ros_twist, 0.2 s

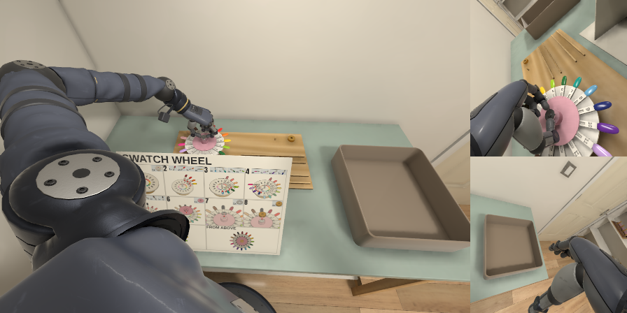R 475 -183 417, 0 0 -100, 100 0 0, 96, tips 15 -12 123, 21 106 124, 4 106 125, -13 107 122, -28 104 102. L 428 503 81, 0 0 -100, -65 76 0, 8, tips 18 -30 106, 18 -62 108, 6 -44 68, -10 -41 60, -21 -40 55. Base. Head 43 51. Camera 106 51 646, 46 42 -78, 68 -74 0

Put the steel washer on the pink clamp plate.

right_twist: {linear: {x: 0.000, y: 0.000, z: 0.000}, angular: {x: 0.00, y: 0.00, z: 0.00}}
right_gripper: {position: 0.096}
right_thumb: {thumb_x: 0.000, thumb_y: 0.000, thumb_z: 0.000}
right_index: {index_x: 0.000, index_y: 0.000, index_z: 0.000}
right_middle: {middle_x: 0.000, middle_y: 0.000, middle_z: 0.000}
right_ring: {ring_x: 0.000, ring_y: 0.000, ring_z: 0.000}
right_little: {little_x: 0.000, little_y: 0.000, little_z: 0.000}
left_twist: {linear: {x: -0.002, y: -0.001, z: -0.001}, angular: {x: 0.00, y: 0.00, z: 0.00}}
left_gripper: {position: 0.004}
left_thumb: {thumb_x: 0.000, thumb_y: 0.000, thumb_z: 0.000}
left_index: {index_x: 0.000, index_y: 0.000, index_z: 0.000}
left_middle: {middle_x: 0.000, middle_y: 0.000, middle_z: 0.000}
left_ring: {ring_x: 0.000, ring_y: 0.000, ring_z: 0.000}
left_little: {little_x: 0.000, little_y: 0.000, little_z: 0.000}
cmd_vel: {linear: {x: 0.000, y: 0.000}, angular: {z: 0.00}}
head: {pan: 0.00, tilt: 0.00}
